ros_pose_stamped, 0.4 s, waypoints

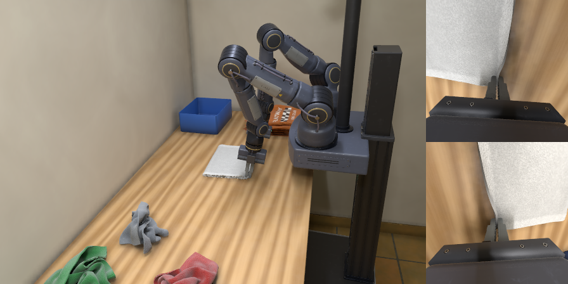R 351 -75 16, 18 2 -98, 98 9 18, 4. L 323 177 15, 17 2 -98, -98 -12 -17, 4. Base. Camera -35 1531 809, 32 -85 -41, -94 -33 -5
right_pose: {position: {x: 0.3515, y: -0.0747, z: 0.0161}, orientation: {x: 0.673, y: 0.734, z: 0.067, w: 0.061}}
right_gripper: {position: 0.0039}
left_pose: {position: {x: 0.3228, y: 0.1774, z: 0.0152}, orientation: {x: -0.746, y: 0.660, z: -0.058, w: 0.065}}
left_gripper: {position: 0.0037}
base: {forward: 0.0000, left: 0.0000, turn_left: 0.000}

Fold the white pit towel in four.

right_pose: {position: {x: 0.3549, y: -0.0742, z: 0.0146}, orientation: {x: 0.673, y: 0.734, z: 0.065, w: 0.060}}
right_gripper: {position: 0.0044}
left_pose: {position: {x: 0.3266, y: 0.1782, z: 0.0127}, orientation: {x: -0.747, y: 0.659, z: -0.058, w: 0.064}}
left_gripper: {position: 0.0050}
